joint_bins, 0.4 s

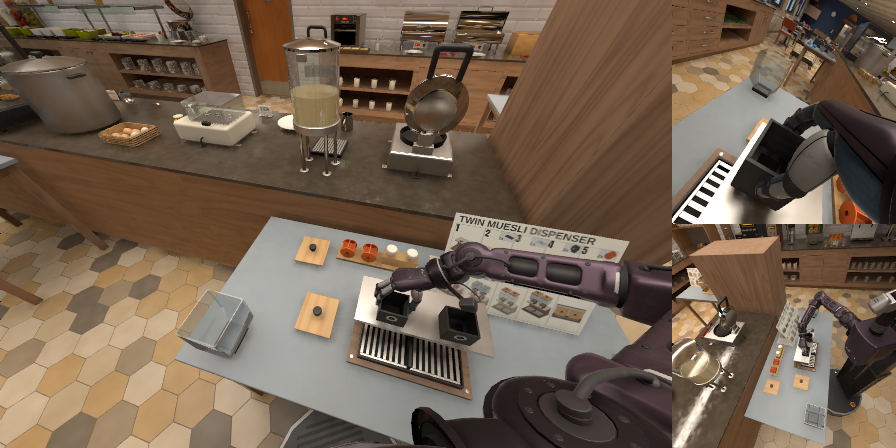R joints 48 86 -79 121 -58 35 127, 320 -214 200, -14 26 -96, 50 85 16, 60, tips 13 3 105, 19 77 106, 5 76 106, -8 36 47, -18 35 43. Torso joints 731. Base. Head -14 46. Camera 128 -23 713, 68 -17 -72, -25 -97 0

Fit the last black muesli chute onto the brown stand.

127 127 127 126 128 127 126 146 125 100 139 129 143 130 128 142 132 128 128 128 128 128 128 128 128 128 128 128 128
